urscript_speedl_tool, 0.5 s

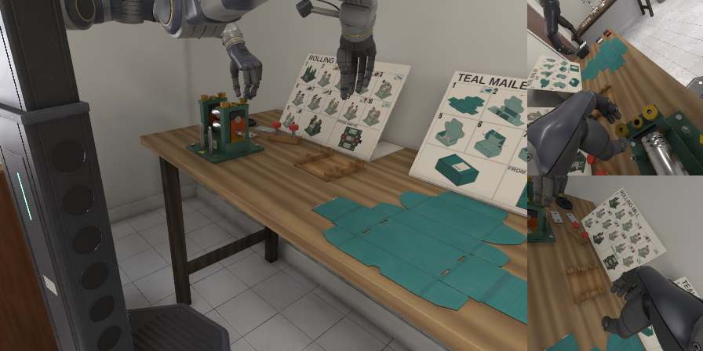R 184 164 832, 0 100 0, 27 0 96, 44, tips 15 17 124, 22 76 126, 4 76 126, -13 76 121, -27 78 109. L -60 226 1092, 0 100 0, -62 0 78, 32, tips 15 -23 124, 23 -70 125, 6 -70 125, -10 -40 66, -22 -40 59. Base. Camera 411, 0 41 91, 100 0 0

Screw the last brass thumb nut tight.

speedl(in_tool([0.000, 0.000, 0.000, 0.00, 0.00, 0.00]), a=5) # right
rq_move(139) # right
set_thumb([0.000, 0.000, 0.000]) # right
set_index([0.000, 0.000, 0.000]) # right
set_middle([0.000, 0.000, 0.000]) # right
set_ring([0.000, 0.000, 0.000]) # right
set_little([0.000, 0.000, 0.000]) # right
speedl(in_tool([0.000, 0.001, 0.001, 0.00, 0.01, -1.28]), a=5) # left
rq_move(170) # left
set_thumb([0.000, 0.000, 0.000]) # left
set_index([0.000, 0.000, 0.000]) # left
set_middle([0.000, 0.000, 0.000]) # left
set_ring([0.000, 0.000, 0.000]) # left
set_little([0.000, 0.000, 0.000]) # left
set_base([0.000, 0.000, 0.000])
